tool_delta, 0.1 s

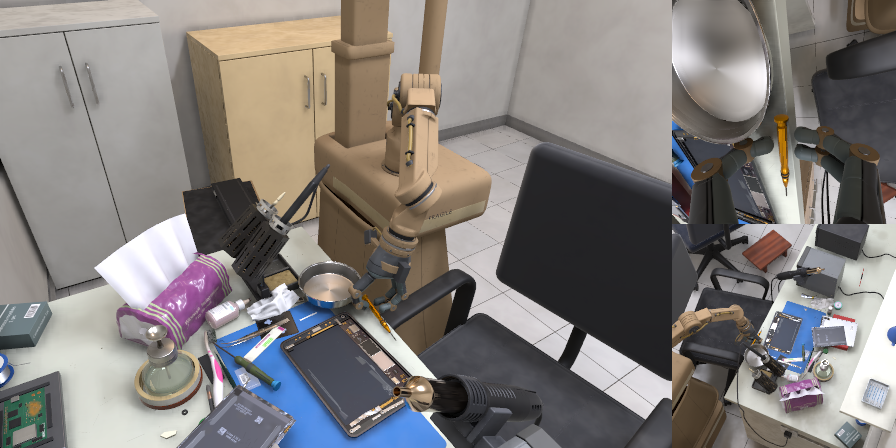R 61 586 613, -30 94 -15, 86 33 39, 18, tips 0 -17 108, 10 16 109, -10 16 109. Camera 1337, 0 55 83, 100 0 0

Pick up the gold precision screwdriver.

R500500500500500500492t500505499i500496500m500495500
